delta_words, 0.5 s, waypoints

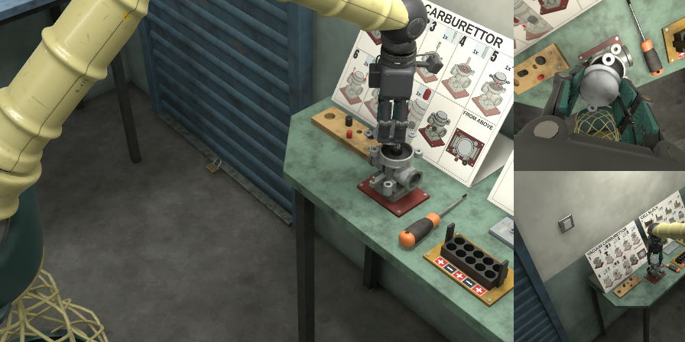R 214 882 1148, -1 100 0, -10 0 -100, 53. Camera 1051, -3 65 76, 100 5 0

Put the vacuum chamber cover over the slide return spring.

R right 13 down 21 near 11 cw 1 close 10
